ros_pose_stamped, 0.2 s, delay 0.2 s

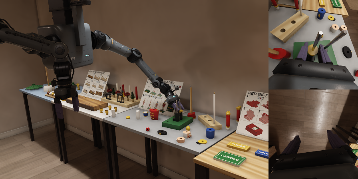R 349 -417 1160, 0 0 -100, 0 100 0, 94. L 532 530 893, 69 -33 -64, -43 -90 0, 36. Base. Camera 1230 -1268 1532, -50 83 -23, 86 50 -7
right_pose: {position: {x: 0.3488, y: -0.4166, z: 1.1602}, orientation: {x: 0.000, y: 1.000, z: 0.000, w: 0.000}}
right_gripper: {position: 0.0940}
left_pose: {position: {x: 0.5316, y: 0.5300, z: 0.8935}, orientation: {x: 0.884, y: -0.198, z: 0.413, w: 0.092}}
left_gripper: {position: 0.0364}
base: {forward: 0.0000, left: 0.0000, turn_left: 0.000}

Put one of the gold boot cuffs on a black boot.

left_pose: {position: {x: 0.5283, y: 0.5322, z: 0.8964}, orientation: {x: 0.884, y: -0.199, z: 0.413, w: 0.093}}
left_gripper: {position: 0.0514}
